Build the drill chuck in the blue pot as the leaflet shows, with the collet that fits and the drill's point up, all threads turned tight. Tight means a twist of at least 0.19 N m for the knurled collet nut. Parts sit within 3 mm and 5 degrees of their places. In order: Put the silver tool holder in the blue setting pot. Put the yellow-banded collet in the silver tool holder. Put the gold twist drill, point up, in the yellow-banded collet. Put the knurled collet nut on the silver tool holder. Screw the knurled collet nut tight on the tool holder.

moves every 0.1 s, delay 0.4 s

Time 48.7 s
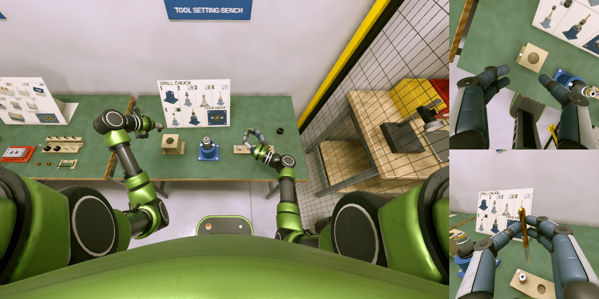C564 R528680367459500591591499541004t500489645i512510646m488510647e554655242 L415668358489594532594499534047t500533646i512469646m488469647e437653264 E500563

R436475496501496500500
R436478496501496500500
R438483496500496500500
R443489496500496500500
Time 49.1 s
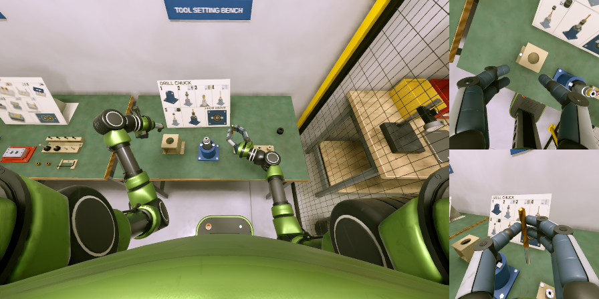C564 R507671366456501590590500544004t500489645i512510646m488510647e556654239 L415668358489594532594499534047t500533646i512469646m488469647e437653264 E500563

R455497497
R468505497
R482510498
R492513498500499500500
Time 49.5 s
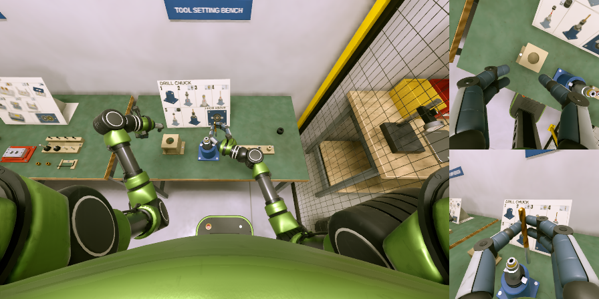C564 R487665365453500588588500547004t500489645i512510646m488510647e557655242 L415668358489594532594499534047t500533646i512469646m488469647e437653264 E500563

R498510498
hold
hold
hold
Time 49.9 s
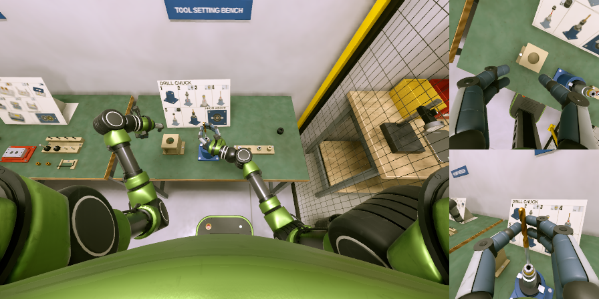C564 R476666364451500587587500549004t500489645i512510646m488510647e556655246 L415668358489594532594499534047t500533646i512469646m488469647e438653264 E500563

R501504500500500501500
R501508501499500502500
R502511501
R501510500
R501510499
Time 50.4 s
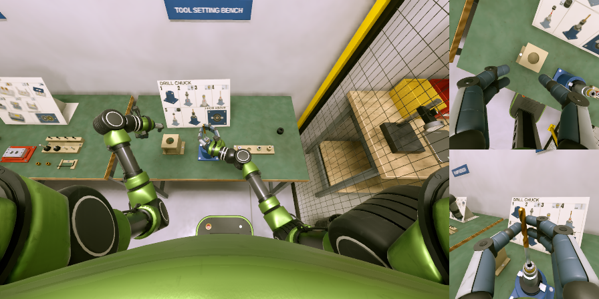C564 R476668364450500587587500550004t500489645i512510646m488510647e556655247 L415668358489594532594499534047t500533646i512469646m488469647e437653264 E500563

R501509499
R501506499
hold
hold
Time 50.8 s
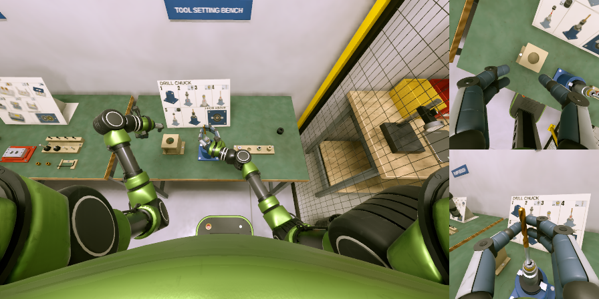C564 R476671365450500587587502550004t500489645i512510646m488510647e555655248 L415668358489594532594499534047t500533646i512469646m488469647e438653264 E500563

hold
R500505499
R501511498
R501517498
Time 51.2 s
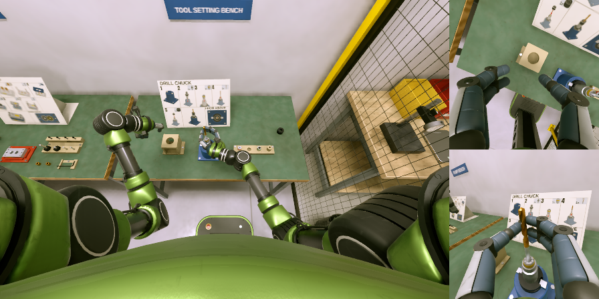C564 R476674365450500587587502550004t500489645i512510646m488510647e555655248 L415668358489594532594499534047t500533646i512469646m488469647e437653264 E500563

R501521498
R500521499
R500519499
R500516499
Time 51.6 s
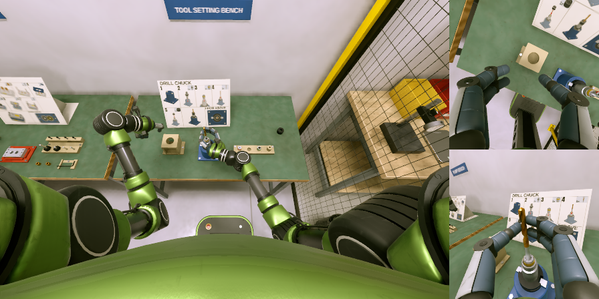C564 R476676365450500587587502550004t500489645i512510646m488510647e555655249 L415668358489594532594499534047t500533646i512469646m488469647e438653264 E500563

R501513499
R501511499
R501508499
hold
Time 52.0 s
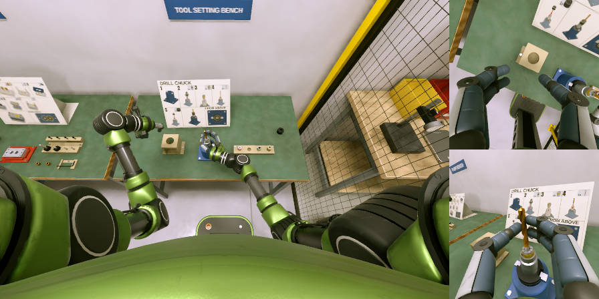C564 R476683365451500587587502549004t500489645i512510646m488510647e554655250 L415668358489594532594499534047t500533646i512469646m488469647e438653264 E500563

hold
hold
Rt500507497i500495498m500494497
Rt500502499i500498499m500498499
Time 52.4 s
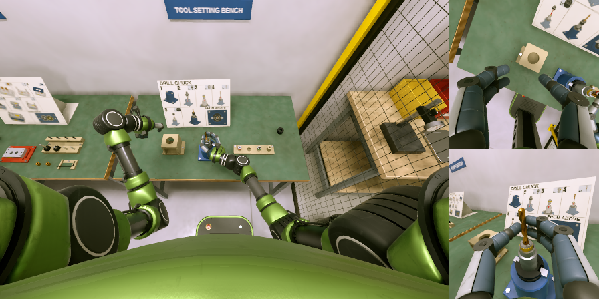C564 R476687365450500587587502550004t500489645i512510646m488510647e554655252 L415668358489594532594499534047t500533646i512469646m488469647e438653264 E500563

Rt500499500i500501500m500501500
Rt500498500i500502500m500502500
Rt500497500i500503500m500503500
Rt500496500i500504500m500504500
Rt500495500i500506500m500505500
hold
R501500499
hold
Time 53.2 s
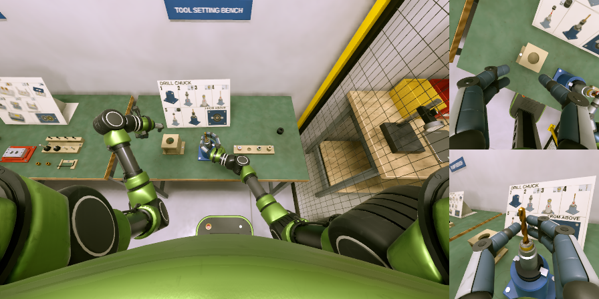C564 R476687365450500587587502550009t500486645i512512647m488513647e553655252 L415668358489594532594499534047t500533646i512469646m488469647e438653264 E500563

hold
hold
R504499493
R508499486
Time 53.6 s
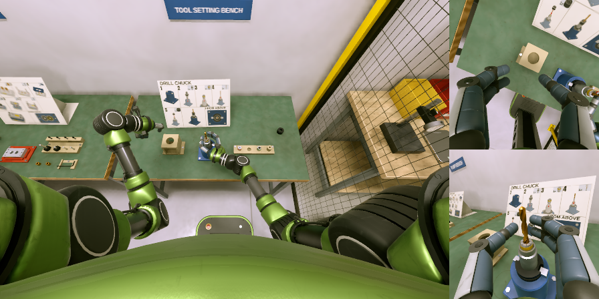C564 R476687365450500587587502550019t500481645i512517647m488517647e553655252 L415668358489594532594499534047t500533646i512469646m488469647e438653264 E500563

R517499480498501500500
R526498478496502500500
R538497483491504499500
R548496490486507498500
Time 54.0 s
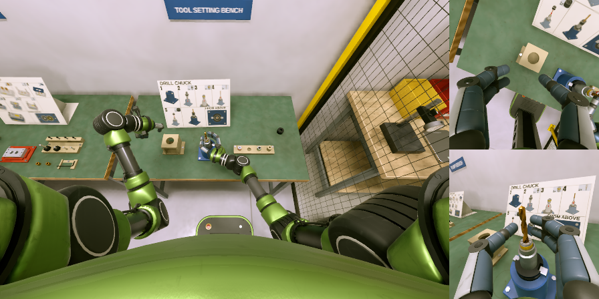C564 R477687364450500587587502550019t500481645i512518647m488518647e554655252 L415668358489594532594499534047t500533646i512469646m488469647e438653264 E500563

R555495496482509497500
R559494499480510496500
R562494499479511496500
R563494500479511496500
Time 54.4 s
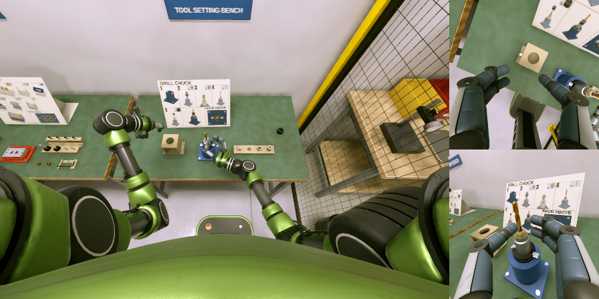C564 R485687358453506588588504547019t500481645i512518647m488518647e557655243 L415668358489594532594499534047t500533646i512469646m488469647e438653264 E500563

R563495499479511496500
R563495500479511496500
R563495500479511496500
R563495501478511495500
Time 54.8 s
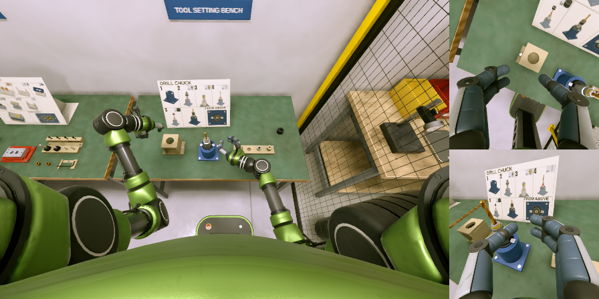C564 R504686358463527589593510536019t500481645i512518647m488518647e559653233 L415668358489594532594499534047t500533646i512469646m488469647e437653264 E500563

R563495501478511495500
R563495501478511495500
R563495501478511496500
R563495501478511496500
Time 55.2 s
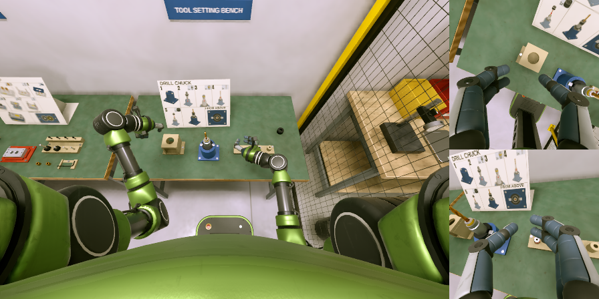C564 R525685358474549583597512523019t500481645i512518647m488518647e555653229 L415668358489594532594499534047t500533646i512469646m488469647e437653264 E500563

R564495502479511496500
R563495502479511495500
R562495502479511495500
R560495502479510496500
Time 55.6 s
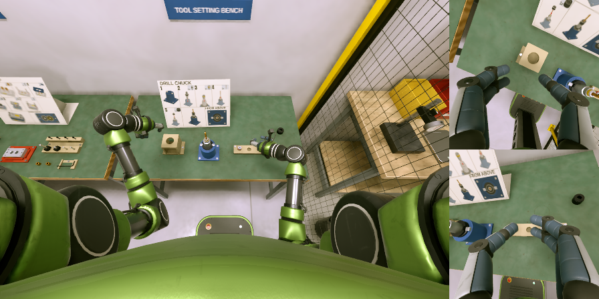C564 R548684358487571569599511507019t500481645i512518647m488518647e553654237 L415668358489594532594499534047t500533646i512469646m488469647e437653264 E500563

R553495502482509496500
R544496501484507497500
R536497500487506497500
R530497500489505498500
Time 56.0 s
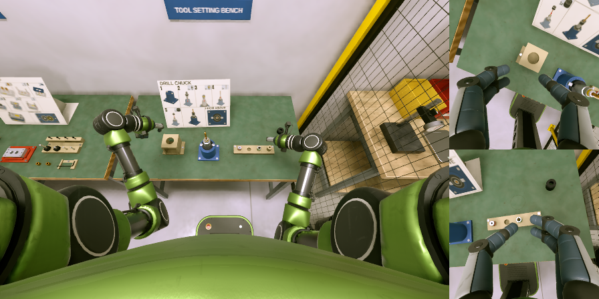C564 R566683358497584554600507494019t500481645i512518647m488518647e554655246 L415668358489594532594499534047t500533646i512469646m488469647e437653264 E500563

R520498500
R511498500496502499500
R504499499
hold
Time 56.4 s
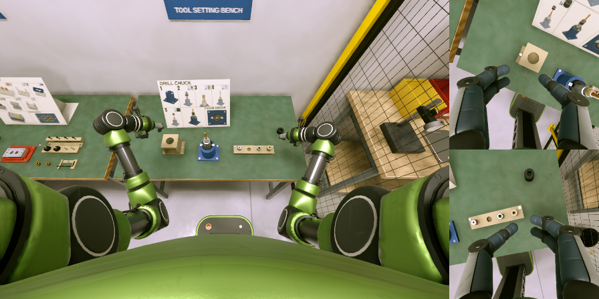C564 R580682358504592538599502485019t500481645i512518647m488518647e560654258 L415668358489594532594499534047t500533646i512469646m488469647e437653263 E500563

hold
hold
hold
B501501500
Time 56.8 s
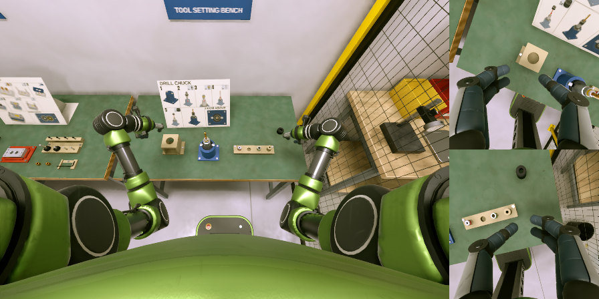C564 R585682359505594534598501483019t500481645i512518647m488518647e562653262 L415668358489594532594499534047t500533646i512469646m488469647e437653263 E500563

B507507499
B517518498
B525527497
B527530498
B523524498
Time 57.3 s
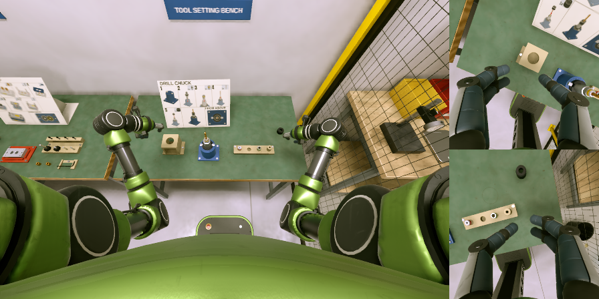C564 R584682359505594534598501483019t500481645i512518647m488518647e562653262 L415668358489594532594499534047t500533646i512469646m488469647e437653264 E500563

B512513499
hold
hold
hold
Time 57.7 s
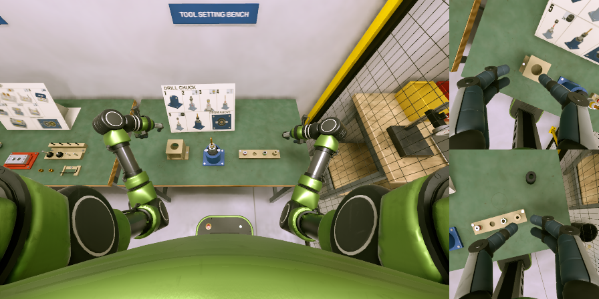C564 R584682359506594534598500483019t500481645i512518647m488518647e563653260 L414668358489594532594499534047t500533646i512469646m488469647e438653262 E500563

hold
hold
hold
L496502503500500500500
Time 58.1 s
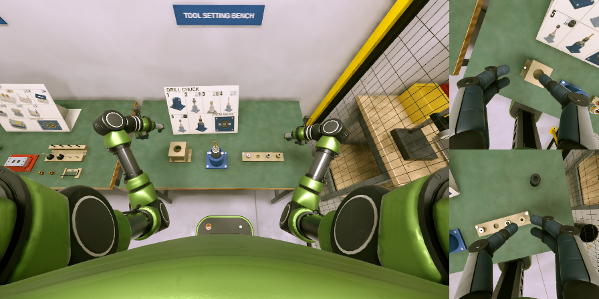C564 R585682358505594534598501482019t500481645i512518647m488518647e562654261 L416667357489594533594499534047t500533646i512469646m488469647e438653263 E500563

L500499498
hold
hold
hold
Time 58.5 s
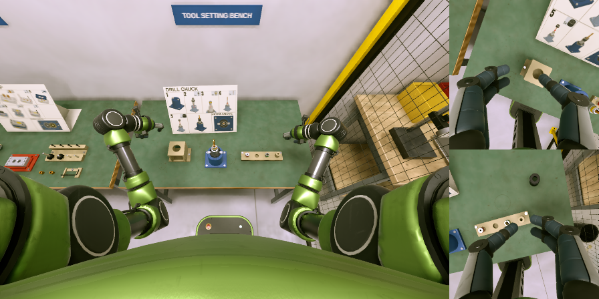C564 R584682359506594534598500483019t500481645i512518647m488518647e563653261 L415668358489594532594499534047t500533646i512469646m488469647e438653263 E500563

hold
R501504505500502500500t500496500i500503500m500504500
R503509510500505500500t500488500i500512500m500512500
R508516517501509499500t500483500i500517500m500517500
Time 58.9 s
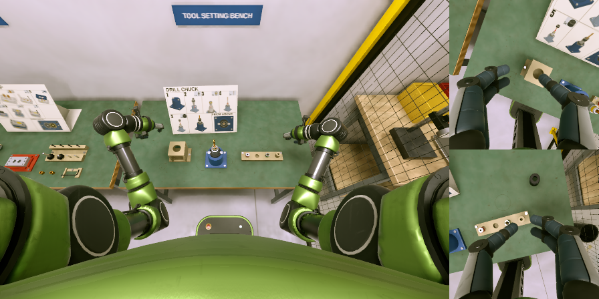C564 R584682359505594534598501483019t500481645i512518647m488518647e561653262 L415668358489594533594500534047t500533646i512469646m488469647e437653264 E500563

R512523524501512499500t500487500i500514500
R517531531502516499500
R519536538502519499500
R520540542502521499500
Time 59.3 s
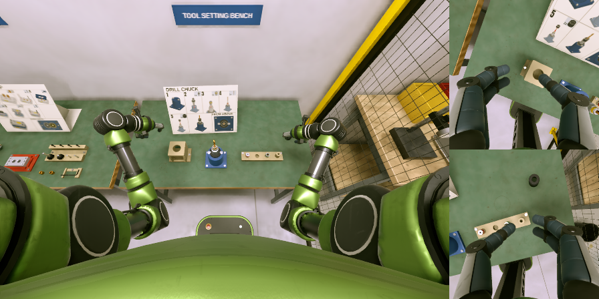C564 R585684360506594533598501480032t500474645i512524647m488524647e563653262 L415668358489594532594500534047t500533646i512469646m488469647e438653263 E500563

R520541544502522498500
R520542544502522498500
R520542543502522498500
R519541539502520498500 L500499498
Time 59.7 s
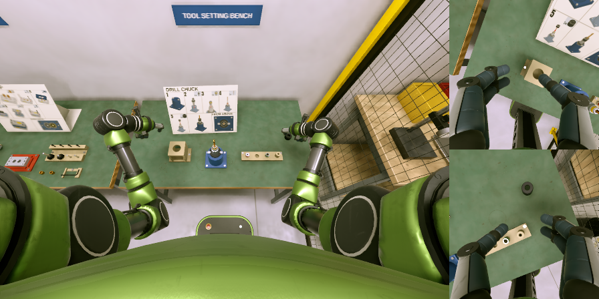C564 R591694371513594533593500463053t500464645i512535647m488535647e564652267 L415668358489594532594500534047t500533646i512469646m488469647e437653264 E500563

R517540534502518498500
R512539524502513499500
R507537515502508499500
R503531506
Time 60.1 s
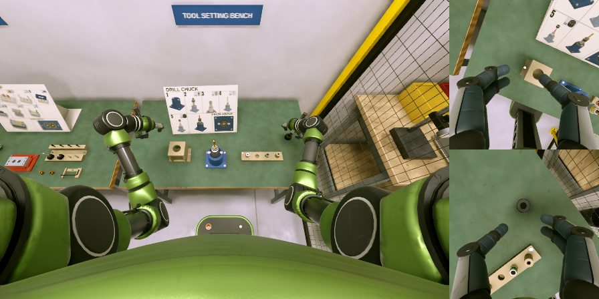C564 R597708385522593529581500441053t500464645i512535647m488535647e567649277 L415668358489594532594500534047t500533646i512469646m488469647e437653263 E500563

R501523501
R500513499
hold
hold
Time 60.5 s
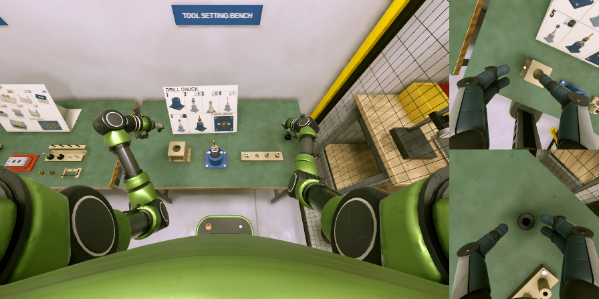C564 R601721393527592527572500430053t500464645i512535647m488535647e570645287 L415668358489594532594500534047t500533646i512469646m488469647e437653263 E500563

hold
hold
R501505499
R502511499
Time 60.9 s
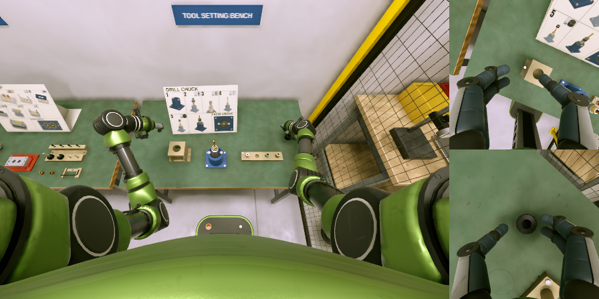C564 R602725394527592528571500430053t500464645i512535647m488535647e571643290 L415668358489594532594500534047t500533646i512469646m488469647e437653263 E500563

R502516498
R501519498
R500518498
R500516499
hold
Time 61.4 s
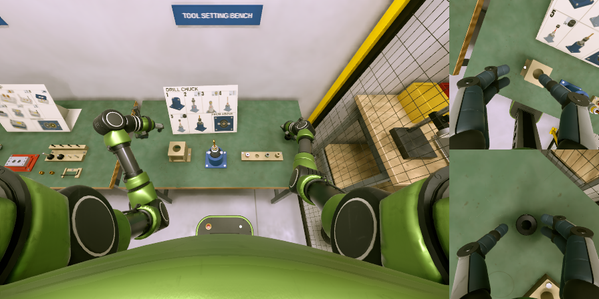C564 R602727394527592528571500430053t500464645i512535647m488535647e571643291 L415668358489594532594500534047t500533646i512469646m488469647e437653263 E500563

R500505499
hold
hold
hold
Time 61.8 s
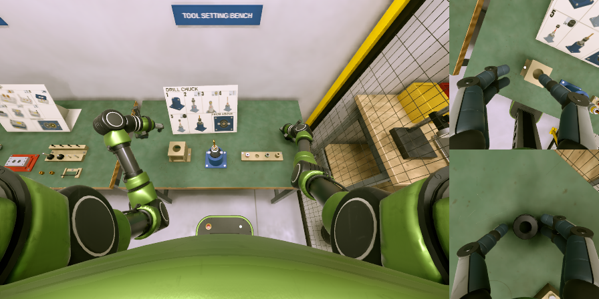C564 R602734394527592528571500430053t500464645i512535647m488535647e573640294 L415668358489594532594500534047t500533646i512469646m488469647e437653263 E500563

hold
R499503497t500508500i500491500m500492501
Rt500512500i500488500m500489501
R499504496t500512500i500488500m500488501
R499504497t500505500i500495500m500488500
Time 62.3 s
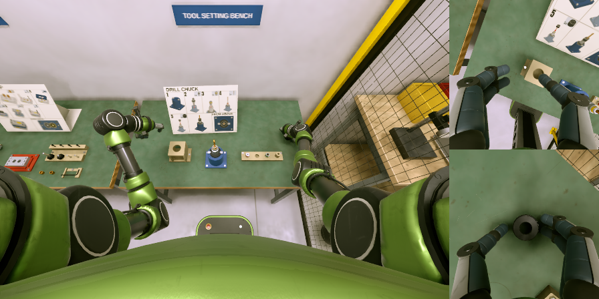C564 R603734394528592527571499430053t500464645i512535647m488535646e573639296 L415668358489594532594500534047t500533646i512469646m488469647e438653263 E500563

Rt500504499i500496499m500496499
Rt500513495i500488496m500490497
Rt500523490i500481493m500484495
Rt500524490i500478493m500482496
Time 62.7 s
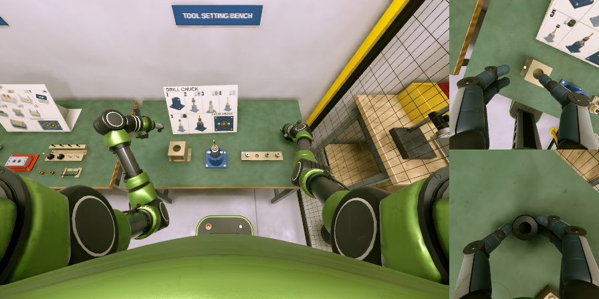C564 R603734394528592527571499430038t500474646i512527647m488532647e573640297 L415668358489594532594500534047t500533646i512469646m488469647e438653264 E500563

Rt500523491i500477492
hold
hold
R499502497
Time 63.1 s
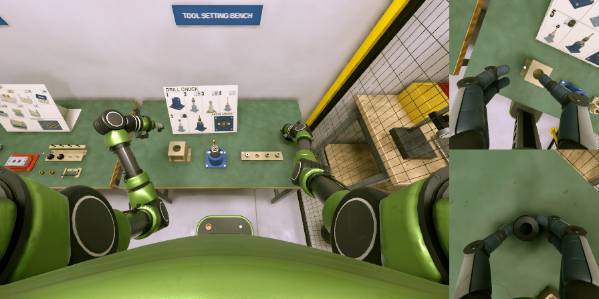C564 R603734394528592527571499430033t500477644i512526647m488528645e573639296 L415668358489594532594500534047t500533646i512469646m488469647e437653263 E500563

R499497497
R499490497
R499480497
R498468498t500519493i500478493m500485497
R490458495501497500500t500515496i500482495m500489498
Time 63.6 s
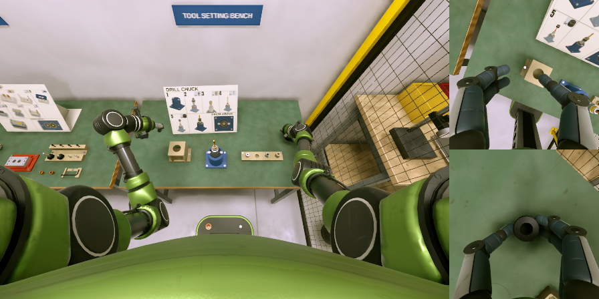C564 R603734394528592527571499430033t500477644i512526647m488528645e573639296 L415668358489594532594500534047t500533646i512469646m488469647e437653263 E500563

R479453491500493500500t500516495i500481494
R465455485500487500500t500519493i500479493m500486496
R453460481500482500500t500522492i500478493m500485496
R445465479500479500500t500523491i500477492m500484495
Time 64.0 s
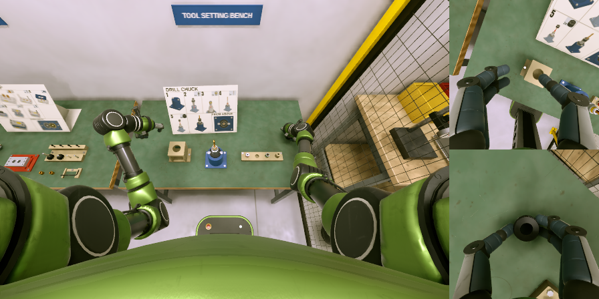C564 R602729393527592528571500430033t500477644i512526647m488528646e571642291 L415668358489594532594500534047t500533646i512469646m488469647e437653263 E500563

R442468478500478500500
R441468478500477500500
R441469478500477501500
R441468478500477501500
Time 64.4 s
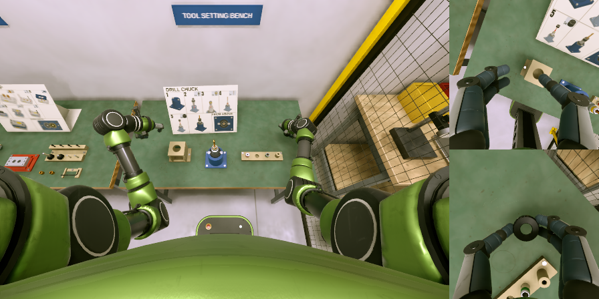C564 R593715390524592531579500439033t500476644i512526646m488528646e566648281 L415668358489594532594500534047t500533646i512469646m488469647e437653263 E500563

R441469478500477501500
R441469478500477501500
R441469478500477500500
R441468479500477501500
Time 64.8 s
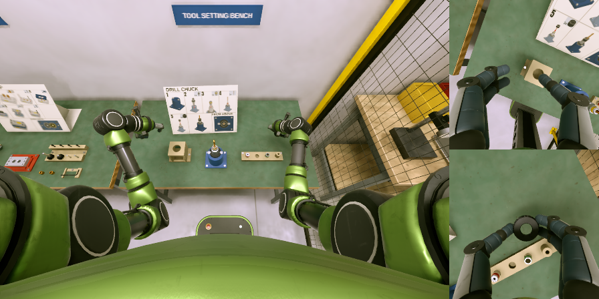C564 R574705383516592536592500460033t500477644i512526646m488528646e561651272 L415668358489594532594500534047t500533646i512469646m488469647e437653263 E500563

R440468479500477501500
R440469479499477501500
R441469478500477500500
R441469478500477500500
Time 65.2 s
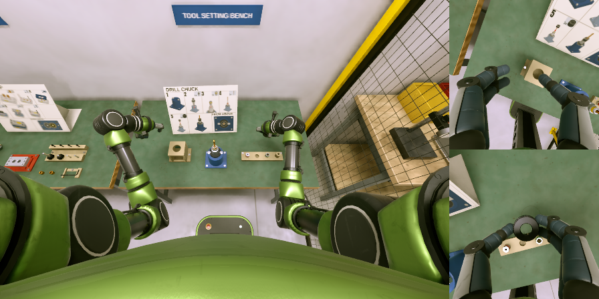C564 R555695376506592539599500484033t500477644i512526646m488528646e558653266 L415668358489594532594500534047t500533646i512469646m488469647e437653263 E500563

R441468479500477501500
R440468479500477501500
R440469479499477501500
R439472478499477501500
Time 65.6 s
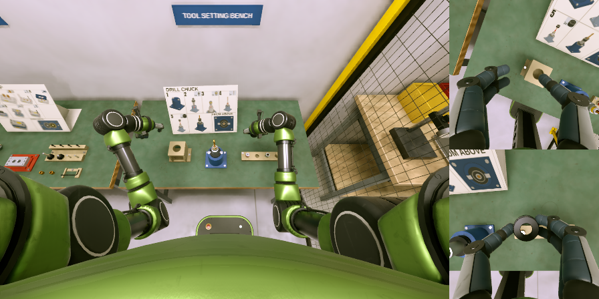C564 R536685370496592539600500509033t500477644i512526646m488528646e555653265 L415668358489594532594500534047t500533646i512469646m488469647e438653263 E500563

R439475478500477501500
R440480479500478501500
R444486480500480501500
R455494483500484500500
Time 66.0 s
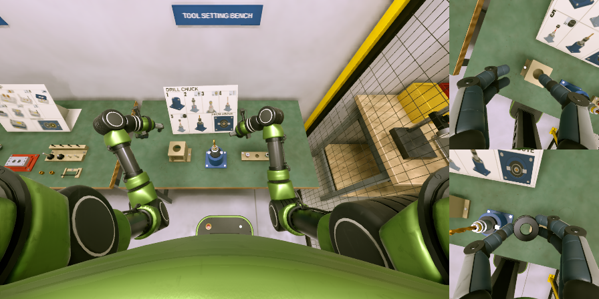C564 R516675363487592538594500534033t500477644i512526646m488528646e552653267 L415668358489594532594500534047t500533646i512469646m488469647e438653263 E500563

R466502487500488500500
R480508492
R491512495
R498509497
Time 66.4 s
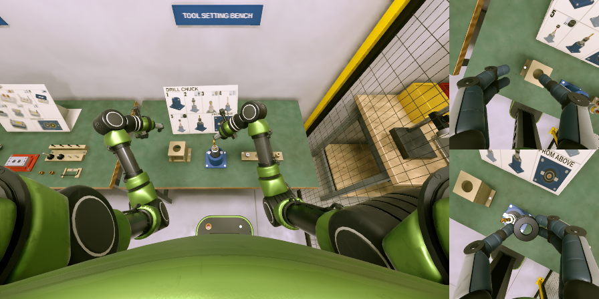C564 R497668356478592533583500556033t500477644i512526646m488528646e548651272 L415668358489594532594500534047t500533646i512469646m488469647e438653263 E500563

R501505498500499501500
hold
R501500499
hold
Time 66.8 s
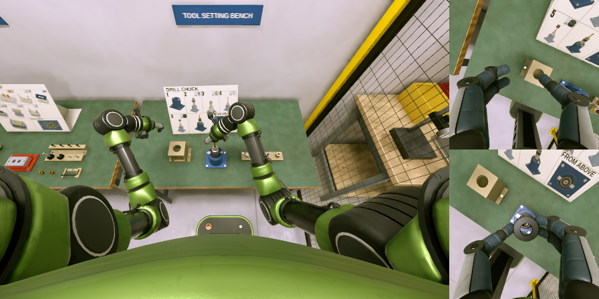C564 R488670353475592531577500564033t500477644i512526646m488528646e545651273 L415668358489594532594500534047t500533646i512469646m488469647e438653263 E500563

hold
R500501499499500499500
R499503500499500497500
R498506500499500496500
